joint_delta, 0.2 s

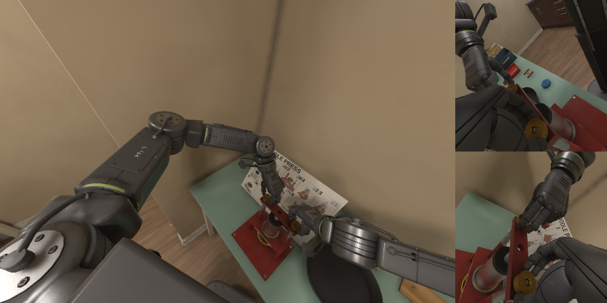R joints 77 53 -106 136 30 -58 68, 391 -93 286, 0 1 -100, 84 55 1, 32, tips 13 17 104, 20 62 105, 5 62 105, -8 34 55, -18 33 50. L joints 84 25 -105 86 124 -61 -81, 448 16 285, 0 0 -100, 60 80 0, 21, tips 13 -22 104, 19 -57 105, 4 -55 105, -9 -36 47, -18 -35 43. Torso joints 929. Base. Camera 130 33 802, 65 29 -70, 41 -91 0

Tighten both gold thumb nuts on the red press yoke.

R499501500501499500500499t500500500i500500500m500500500r500500500l500500500 L500499500500500498498486t499494498i500503499m500503499r500500500l501501501
